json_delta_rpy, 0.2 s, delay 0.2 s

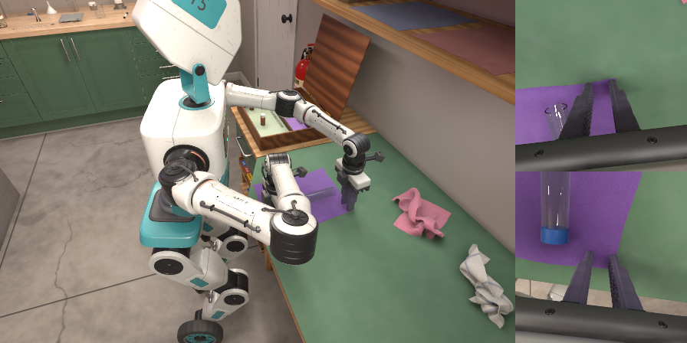R 290 -142 13, 1 0 -100, 30 -95 0, 24. L 547 -62 14, 9 2 -100, 30 -95 0, 24. Base. Camera 215 -790 812, 2 75 -66, 100 -4 -1

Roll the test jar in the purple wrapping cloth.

{"right": {"position": {"x": 0.1, "y": 1.0, "z": 0.0}, "grip": 0.16}, "left": {"position": {"x": -0.7, "y": 1.0, "z": 1.0}, "grip": 0.15}}
